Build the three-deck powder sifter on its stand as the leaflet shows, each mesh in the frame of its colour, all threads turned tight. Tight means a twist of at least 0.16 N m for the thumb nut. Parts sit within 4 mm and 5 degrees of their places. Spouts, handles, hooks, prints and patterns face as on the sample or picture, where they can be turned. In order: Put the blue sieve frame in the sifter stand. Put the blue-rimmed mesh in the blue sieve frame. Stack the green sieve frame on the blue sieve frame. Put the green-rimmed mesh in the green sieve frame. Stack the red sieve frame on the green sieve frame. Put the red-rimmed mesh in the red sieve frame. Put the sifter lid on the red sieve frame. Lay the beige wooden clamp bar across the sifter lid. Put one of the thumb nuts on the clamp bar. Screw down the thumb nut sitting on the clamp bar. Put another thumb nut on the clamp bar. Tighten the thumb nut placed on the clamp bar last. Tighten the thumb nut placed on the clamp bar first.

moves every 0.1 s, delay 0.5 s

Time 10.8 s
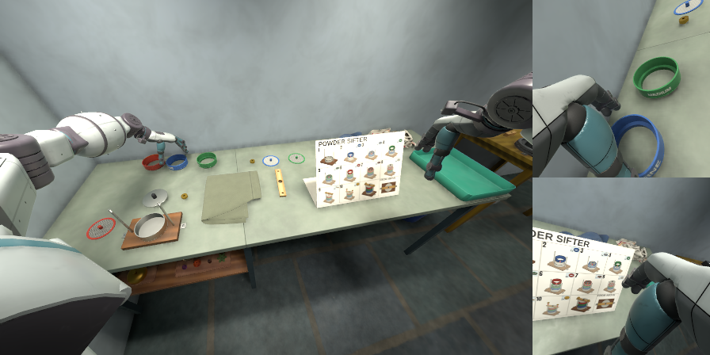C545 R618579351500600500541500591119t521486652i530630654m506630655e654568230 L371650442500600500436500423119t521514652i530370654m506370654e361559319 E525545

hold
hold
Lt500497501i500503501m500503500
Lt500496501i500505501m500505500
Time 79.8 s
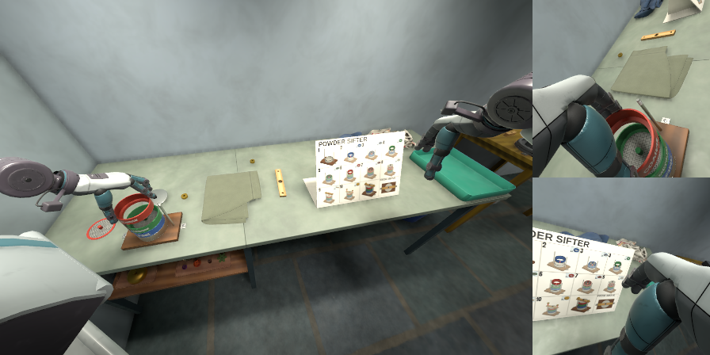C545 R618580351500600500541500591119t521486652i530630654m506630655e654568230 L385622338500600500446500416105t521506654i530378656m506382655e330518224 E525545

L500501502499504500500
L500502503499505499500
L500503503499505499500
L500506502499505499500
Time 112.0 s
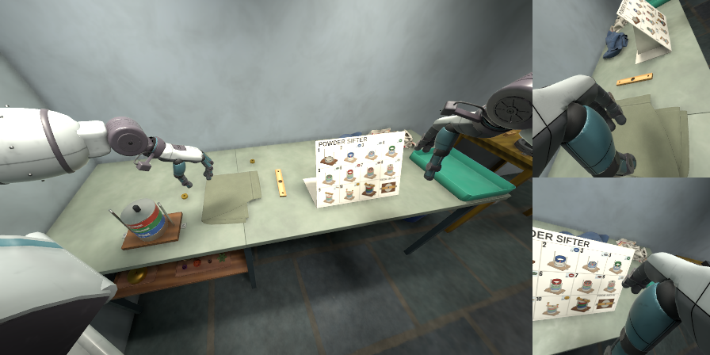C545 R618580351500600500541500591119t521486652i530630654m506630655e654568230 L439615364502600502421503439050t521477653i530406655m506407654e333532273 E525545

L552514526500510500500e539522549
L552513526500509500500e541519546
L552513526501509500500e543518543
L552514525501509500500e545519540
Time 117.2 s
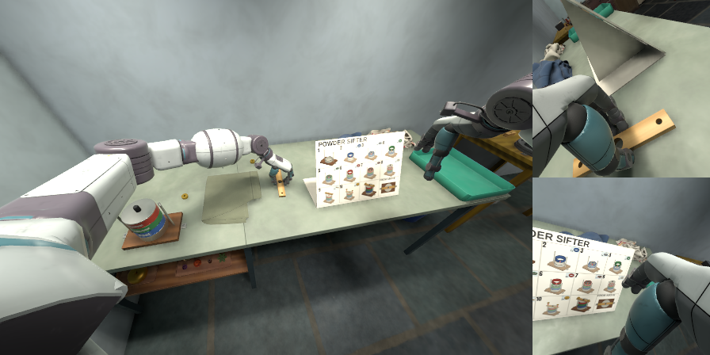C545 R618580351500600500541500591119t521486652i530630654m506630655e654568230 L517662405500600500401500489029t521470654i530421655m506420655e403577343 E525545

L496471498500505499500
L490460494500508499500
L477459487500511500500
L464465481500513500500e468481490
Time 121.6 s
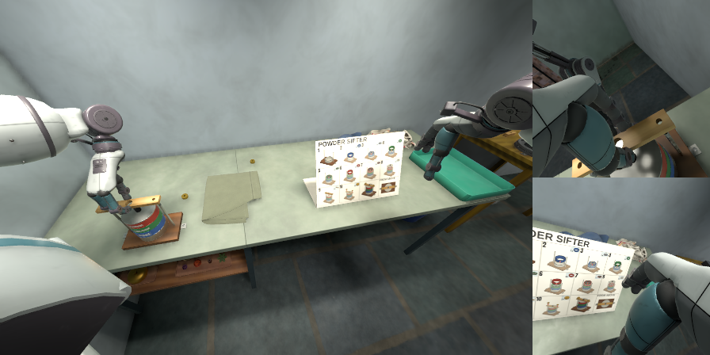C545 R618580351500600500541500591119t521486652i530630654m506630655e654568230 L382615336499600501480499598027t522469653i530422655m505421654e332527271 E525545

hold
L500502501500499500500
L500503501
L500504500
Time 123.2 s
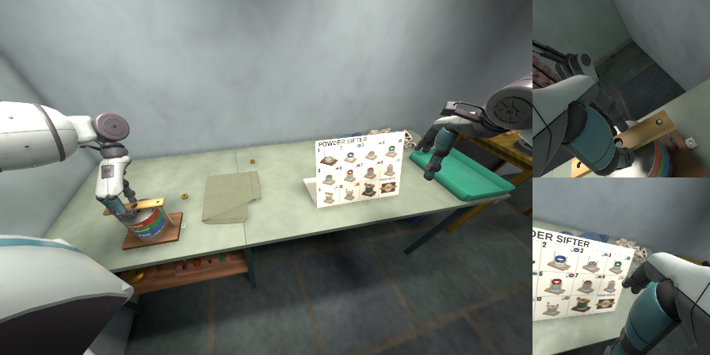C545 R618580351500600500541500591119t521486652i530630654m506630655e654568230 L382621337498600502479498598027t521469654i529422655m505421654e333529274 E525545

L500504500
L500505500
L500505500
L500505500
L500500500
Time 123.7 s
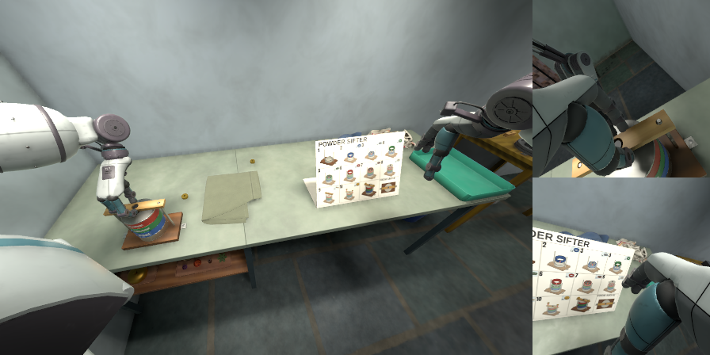C545 R618580351500600500541500591119t521486652i530630654m506630655e654568230 L382622337498600502479498598027t521469654i529422655m505421654e333529274 E525545

L500498500
hold
hold
hold
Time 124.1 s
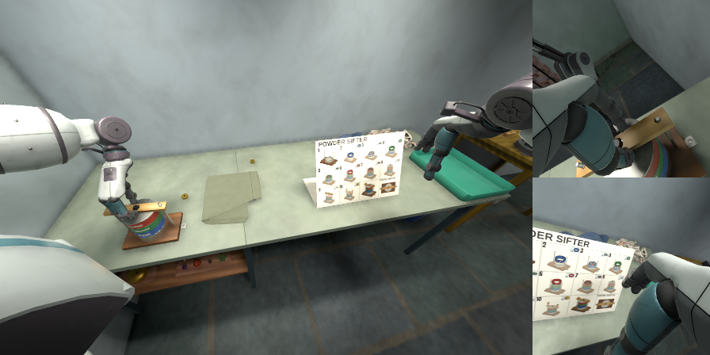C545 R618580351500600500541500591119t521486652i530630654m506630655e654568230 L382623337498600502479498598026t521469654i529422655m505421654e333529275 E525545

hold
hold
L500502500
L500504500
L500506500
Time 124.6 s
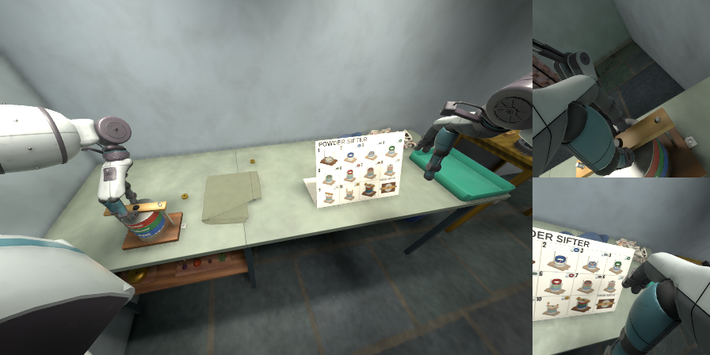C545 R618580351500600500541500591119t521486652i530630654m506630655e654568230 L383623337498600502479498598027t521469654i529422656m505421654e333529275 E525545

L500505500
hold
L500500500
hold
hold
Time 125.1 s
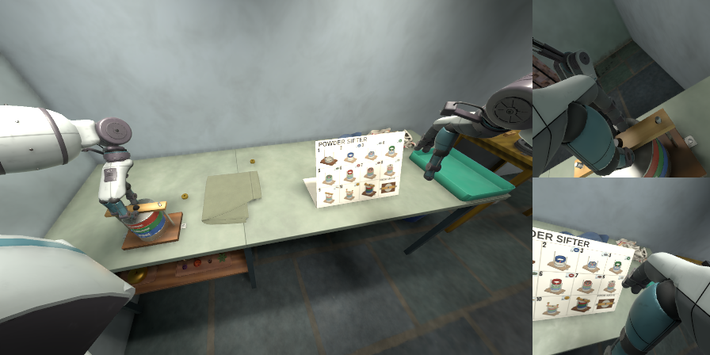C545 R618580351500600500541500591119t521486652i530630654m506630655e654568230 L382624337498600502479498598027t521469654i529422656m505421654e333529275 E525545

Lm501503499
hold
hold
Lt500490498i500507498m500502500
L500499500t500497500i500502500m500501500
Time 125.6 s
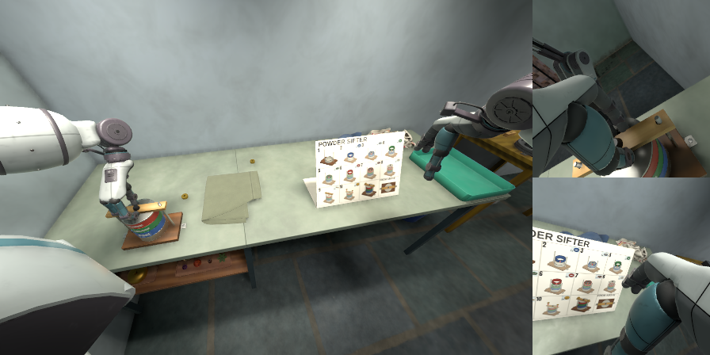C545 R618580351500600500541500591119t521486652i530630654m506630655e654568230 L382625337498600502479498598027t521469654i529422655m505421654e333529275 E525545

Lt500501500i500499500m499500500
Lm500499500
Li500499500
Lt500501500i500499500m500498500
Lt500503500i500496500m500496500
Lt500507500i500491499m500493500
Lt500504499i500491499m500493500
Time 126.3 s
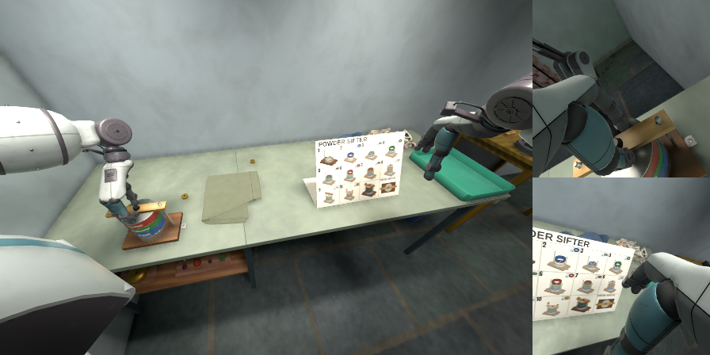C545 R618580351500600500541500591119t521486652i530630654m506630655e654568230 L383624337498600502479498598029t521470654i529421656m506420654e333529275 E525545

Lt500501499i500494499
Lt500496500i501500500m500499500
L500494500t501500500i500498500m500497500
L500486500t500502500i500497500m500496500
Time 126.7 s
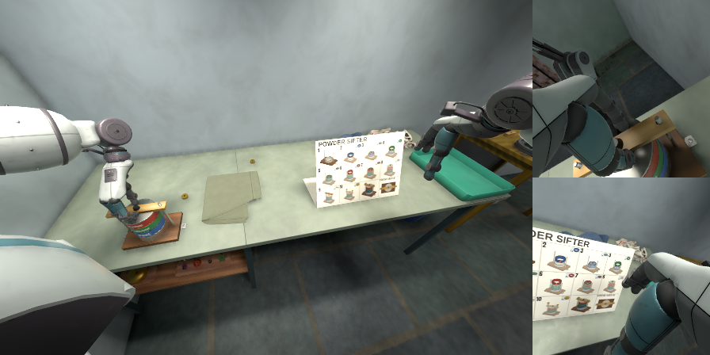C545 R618580351500600500541500591119t521486652i530630654m506630655e654568230 L382624337498600502479498598032t521472654i529419656m506418654e333529275 E525545

L501473502500499500500
L502462504500498500500
L507466519500493500500
L515482537500487500500
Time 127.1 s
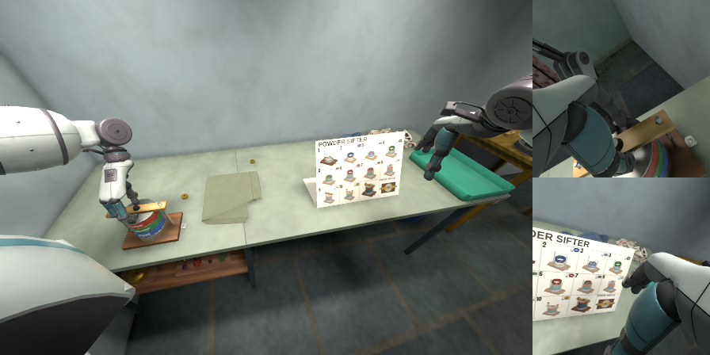C545 R618580351500600500541500591119t521486652i530630654m506630655e654568230 L383624337498600502479498598043t521474653i530411655m506411654e333529275 E525545

L520500551499482499500
L521509554499480499500
L519517549500480499500
L518525543501481500500
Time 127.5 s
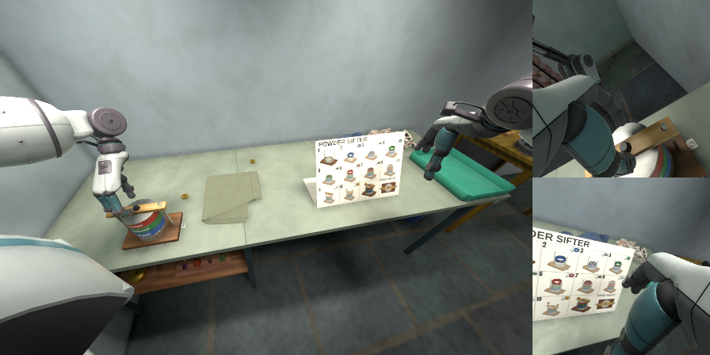C545 R618580351500600500541500591119t521486652i530630654m506630655e654568230 L383615338498600502478498598048t521476653i530408655m506408654e333527273 E525545

L516533538501481500500
L515540536501481499500
L513547533501481499500
L511551529501481499500
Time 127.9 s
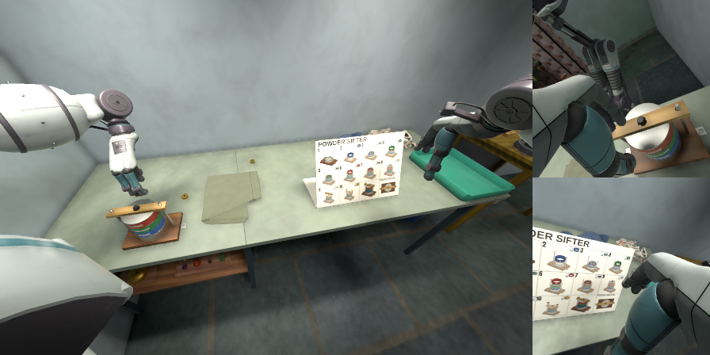C545 R618580351500600500541500591119t521486652i530630654m506630655e654568230 L390611355499600501457499590048t521476653i530408655m506408654e337534285 E525545

L508551522501484500500
L505550513501487500500
L503543506501491500500e506509507
L500532502501493499500
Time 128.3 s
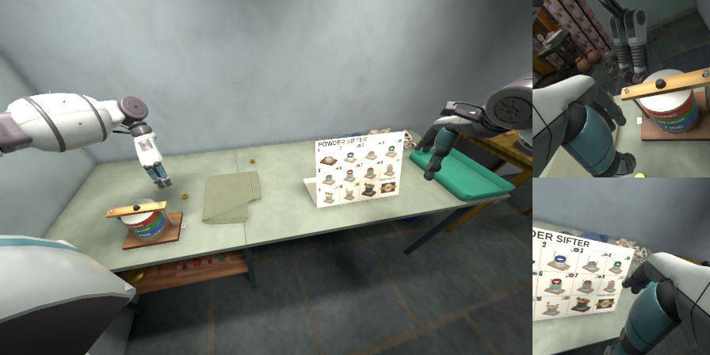C545 R618580351500600501541499591119t521486652i530630654m506630655e654568230 L396623371499600500435499576048t521476653i530408655m506408654e343542297 E525545

L499517501
L499508499
L500502499
hold
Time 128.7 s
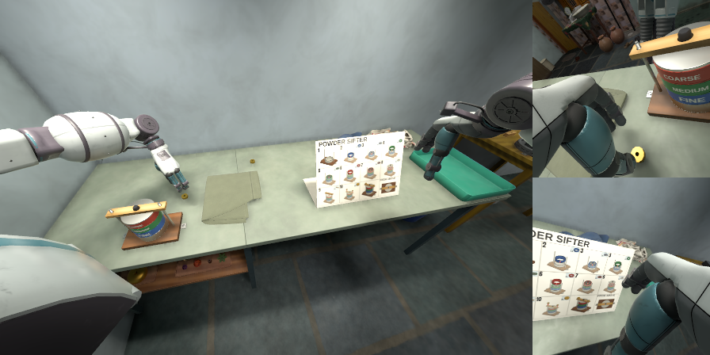C545 R618580351500600500541500591119t521486652i530630654m506630655e654568230 L400643380499600499420500559048t521476653i530408655m506408654e348550303 E525545

hold
L500505501
L501511503
L501518502
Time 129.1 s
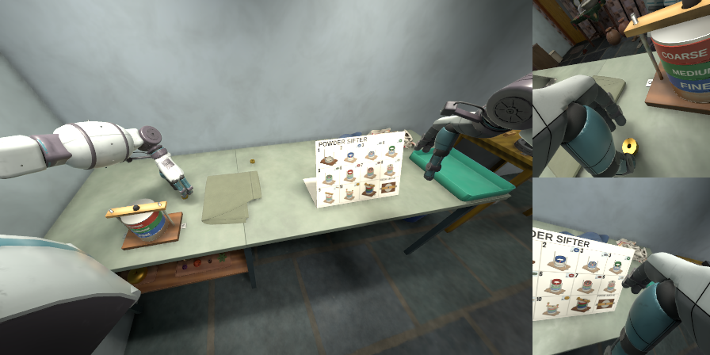C545 R618580351500600500541500591119t521486652i530630654m506630655e654568230 L400652381500600500416500554048t521476653i530408655m506408654e349552305 E525545

L500520501
L500517500
L500511500
L500505500
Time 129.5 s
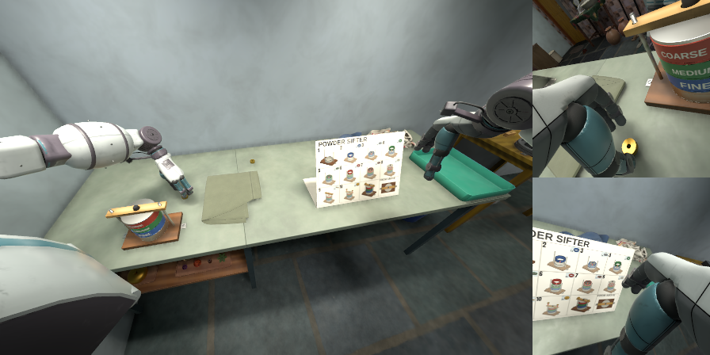C545 R618580351500600500541500591119t521486652i530630654m506630655e654568230 L400652381500600500416500554048t521476653i530408655m506408654e349552305 E525545

hold
hold
hold
L500501500
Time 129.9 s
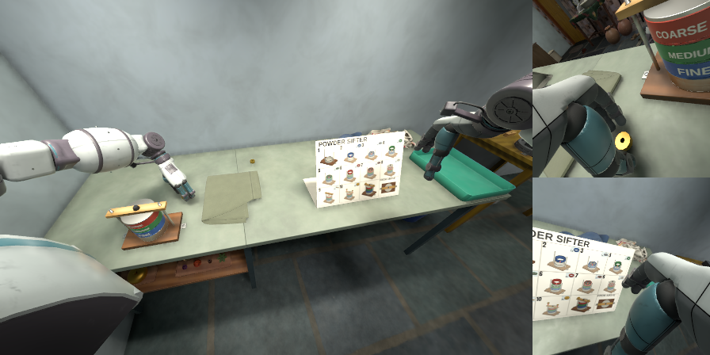C545 R618580351500600500541500591119t521486652i530630654m506630655e654568230 L400659382500600500416500555048t521476653i530408655m506408654e351555307 E525545

L500502500
L500503500
L500500500
hold
hold
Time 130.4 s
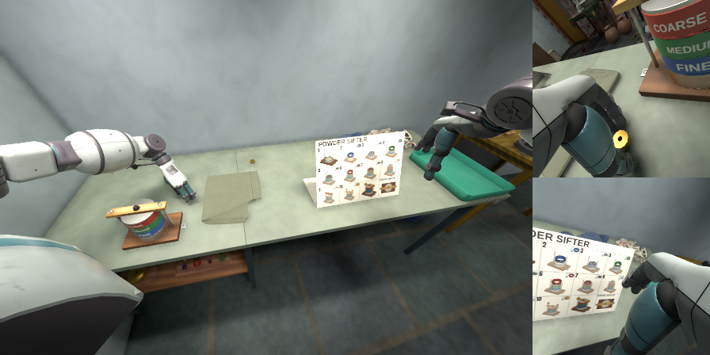C545 R618580351500600500541500591119t521486652i530630654m506630655e654568230 L400661382500600500416500554048t521476653i530408655m506408654e351556307 E525545

hold
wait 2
Lt500499500i500501500m500501500
Lt500495500i500504500m500504500
Li500505500m500505500
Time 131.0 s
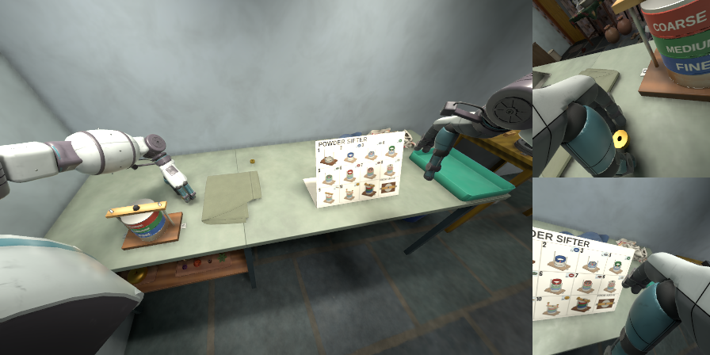C545 R618580351500600500541500591119t521486652i530630654m506630655e654568230 L400661382500600500416500554048t521476653i530408655m506408654e351556307 E525545

L500501500t500495500i500505500m500505500
Lt500496500i500505500m500505500
Li500505500m500505500
Lt500497500i500506500m500505500
Lt500496500i500506500m500505500
Lt500496500i500506500m500505500
Lt500496500i500507500m500505500
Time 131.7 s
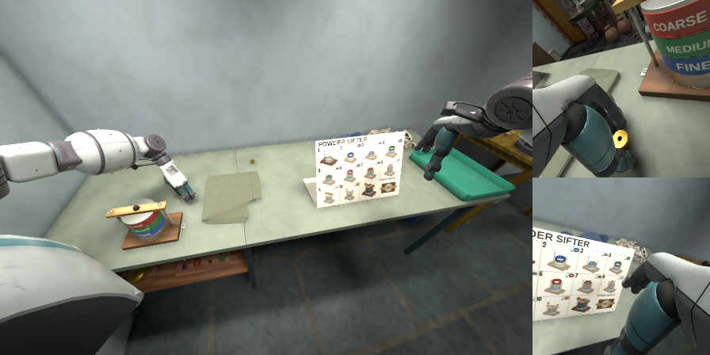C545 R618580351500600500541500591119t521486652i530630654m506630655e654568230 L400661382500600500416500554038t521471653i530412655m506413654e351556307 E525545

Lt500496500i500507500m500505500
Lt500496500i500508499m500505500
Lt500499500i500504499m500501500
Lt500494498i500505498m500501499
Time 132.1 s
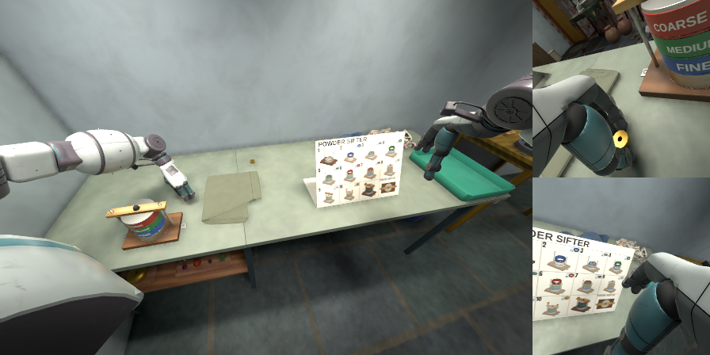C545 R618580351500600500541500591119t521486652i530630654m506630655e654568230 L400661382500600500416500554028t521468653i530418655m506419655e351556307 E525545

Lt501489497i500506498m500502498
Lt501487496i500508497m500504498
Lt501488497
L499495500500499501500i500509498
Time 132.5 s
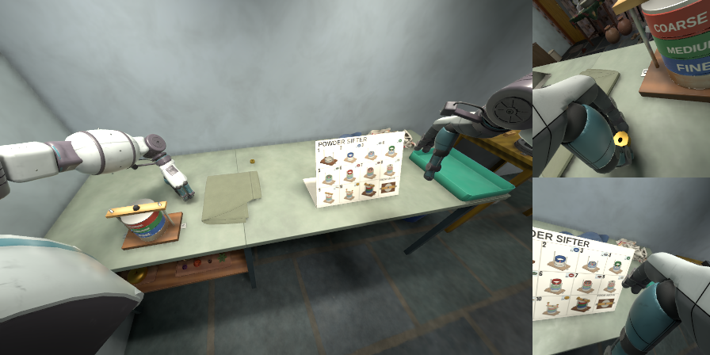C545 R618580351500600500541500591119t521486652i530630654m506630655e654568230 L400661382500600500416500554022t521466654i530423655m506424655e351556307 E525545

L499487500500497501500
L500473499500493500500t501491498i500507498
L500461497500490499500t501492499i499506498m500503499
L501453493500486499500t501491498m500504499
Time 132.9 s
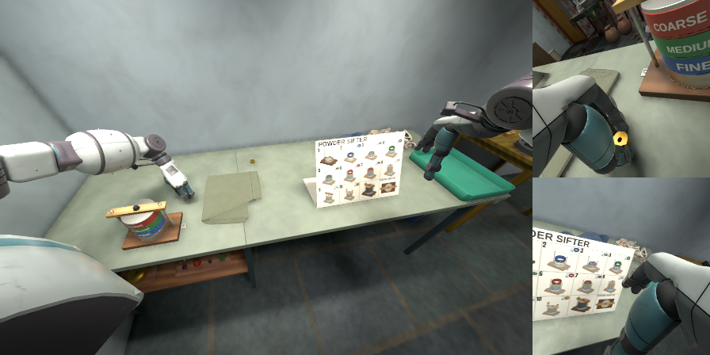C545 R618580351500600500541500591119t521486652i530630654m506630655e654568230 L400661382500600500416500554020t522464653i530424655m506423654e351556307 E525545

L501453489500483500500t501489498i499507498
L501456485500482500500t501488497
L501459483500482499500
L501462483499481499500i500508498
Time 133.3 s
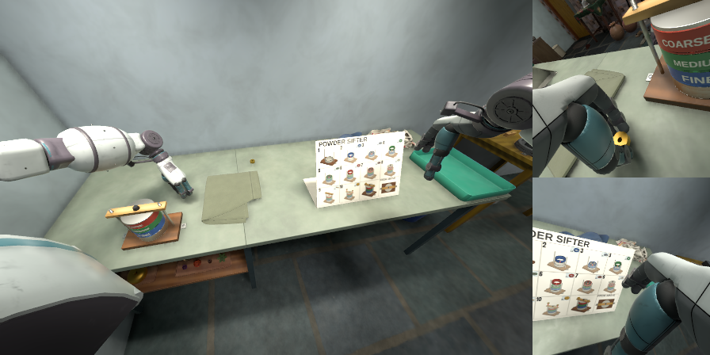C545 R618580351500600500541500591119t521486652i530630654m506630655e654568230 L400654381499600500413500549020t521464653i530424655m506423654e349553305 E525545

L502462483499481499500
L502464482500481499500m501504498e486474463
L502465481500482499500
L502469478500482499500
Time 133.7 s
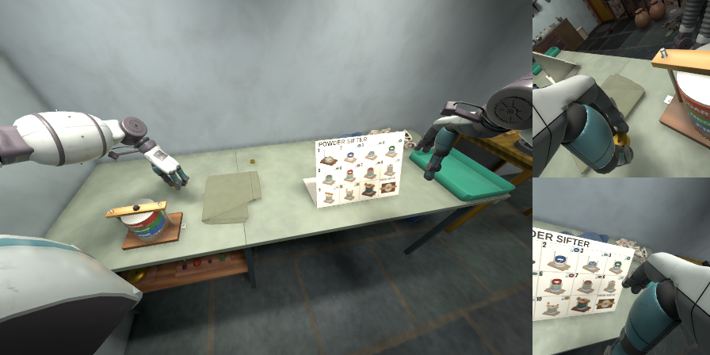C545 R618580351500600500541500591119t521486652i530630654m506630655e654568230 L401636377499600500404499528020t521464653i529424655m505423655e341542294 E525545

L502474475500482499500
L503482470500481499500
L503488466500481499500
L504494464499482499500
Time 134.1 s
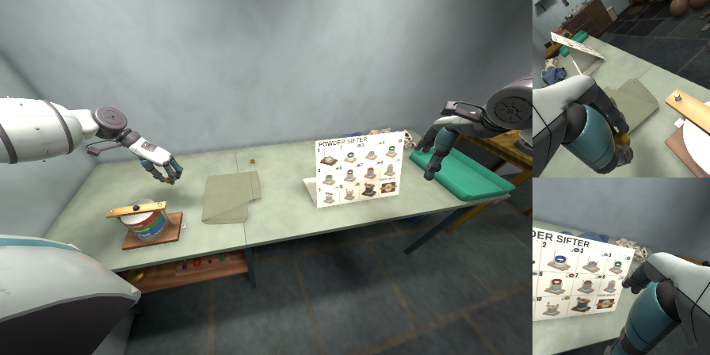C545 R618580351500600500541500591119t521486652i530630654m506630655e654568230 L401621370499600500400499501020t521464653i530424655m506423654e335530280 E525545

L503498464499484499500
L503503471500488500500
L502506481500492500500
L501506491500496499500
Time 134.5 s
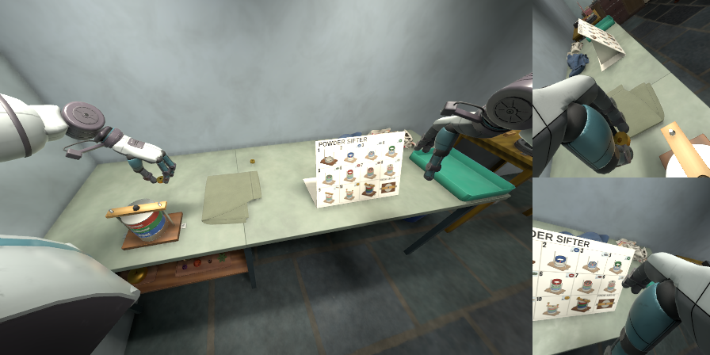C545 R618580351500600500541500591119t521486652i530630654m506630655e654568230 L403611359499600500403499475020t521464653i530424655m506423654e332519264 E525545

Li500507498
Lt502492498i500505498m500503499
hold
hold
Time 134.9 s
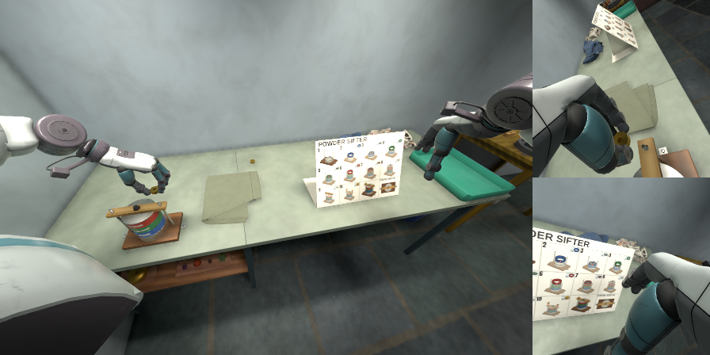C545 R618580351500600501541500591119t521486652i530630654m506630655e654568230 L404611346499600500410499456020t521464653i530424655m506423654e332508251 E525545

L502504495
L502508491
L502513491
L500515495
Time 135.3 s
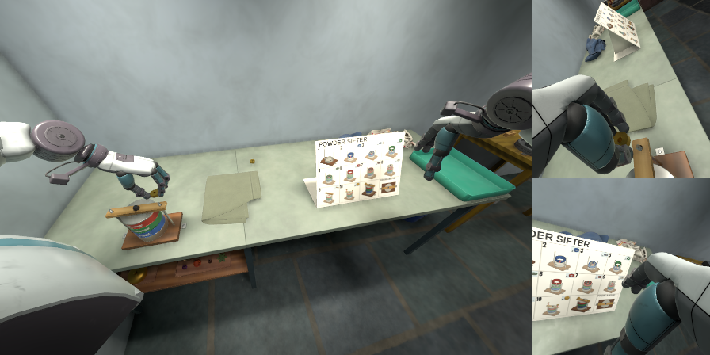C545 R618580351500600500541500591119t521486652i530630654m506630655e654568230 L404612345501600500411500454020t522465653i530424655m506423654e332506248 E525545

L500511499
hold
L500500500
hold
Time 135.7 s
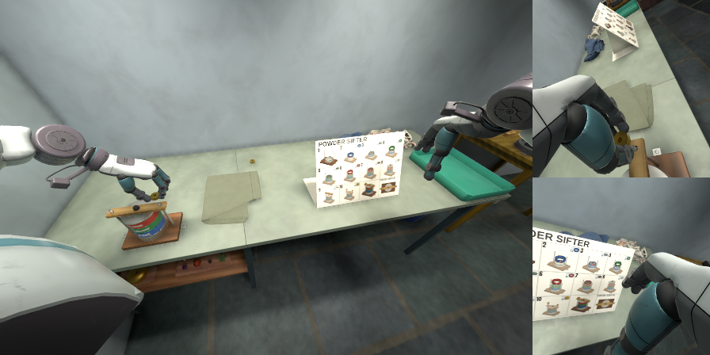C545 R618580351500600500541500591119t521486652i530630654m506630655e654568230 L405614343500600500411500454020t522465653i530424655m506423654e332506248 E525545

hold
hold
hold
L500501500
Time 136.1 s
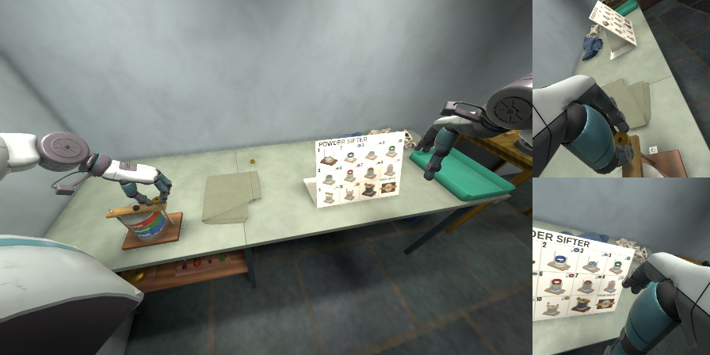C545 R618580351500600500541500591119t521486652i530630654m506630655e654568230 L405618342501600500411500454020t522465653i530424655m506423654e332507249 E525545

L500502500
L500504500
L500505500
L500505500
L500505500
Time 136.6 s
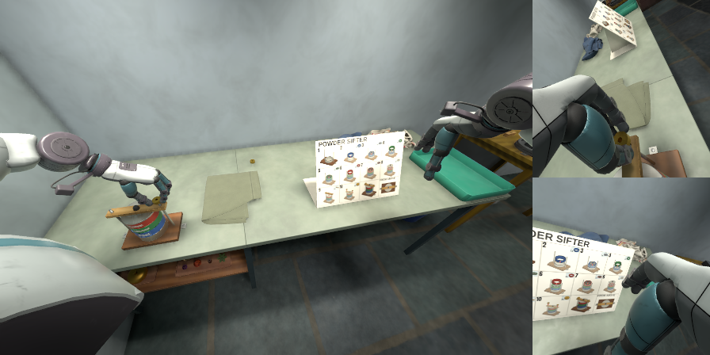C545 R618580351500600500541500591119t521486652i530630654m506630655e654568230 L405618342500600500411500454020t522465653i530424655m506423654e332507249 E525545

L500505500
L500505500
hold
L500500500t500490498
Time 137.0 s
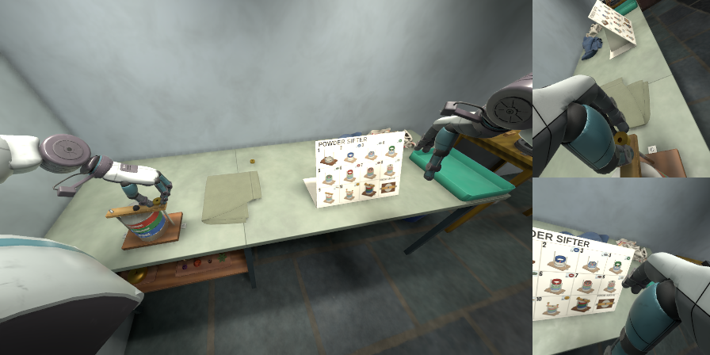C545 R618580351500600500541500591119t521486652i530630654m506630655e654568230 L405619342500600500411500454020t522465653i530424655m506423654e332507250 E525545

hold
hold
hold
hold
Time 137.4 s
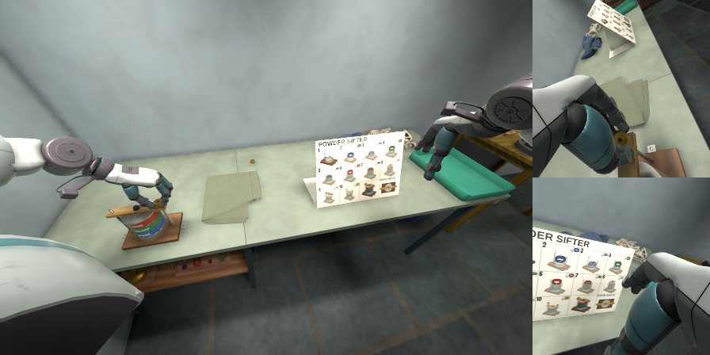C545 R618580351500600501541500591119t521486652i530630654m506630655e654568230 L405621342501600500411500454020t522465653i530424654m506424654e332508250 E525545

hold
L500500501500500501500t500493498i500504499
L500499500t500497500i500501500m500501500
Lt500501500i500499500m500499500
hold
Lt500501500i500499500m500499500
Li500499500m500499500
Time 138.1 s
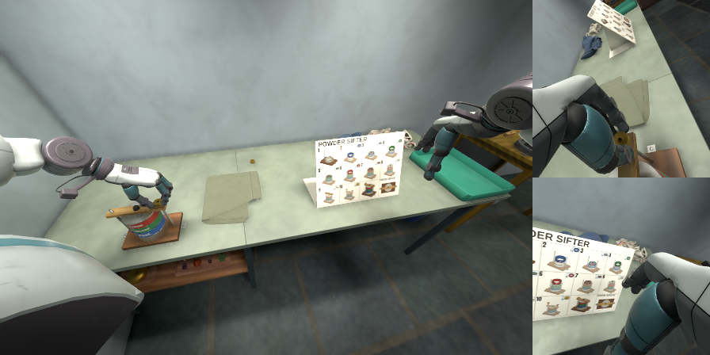C545 R618580351500600500541500591119t521486652i530630654m506630655e654568230 L405621342500600500411500454020t522464653i530424655m506424654e332508250 E525545

Lt500503500i500497500m500497500
Lt500506500i500491500m500492500
Lt500508500i500489500m500490500
L503501508t499505500m500492500
L507501521
L513502527
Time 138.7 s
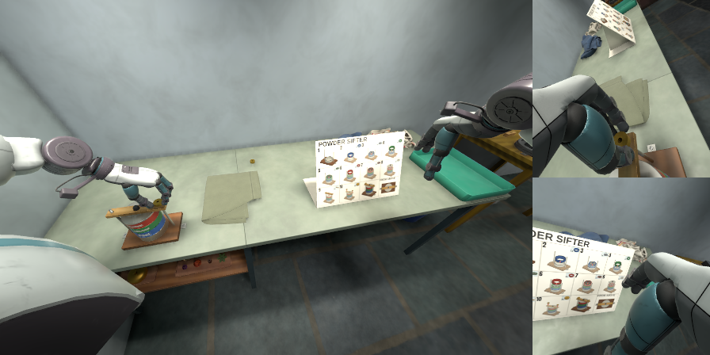C545 R618580351500600500541500591119t521486652i530630654m506630655e654568230 L405621342500600500411500454024t522467653i530422655m506422655e332507250 E525545

L518501523
L522501510t501495499
L524500496t502494499
L519499484t504494499
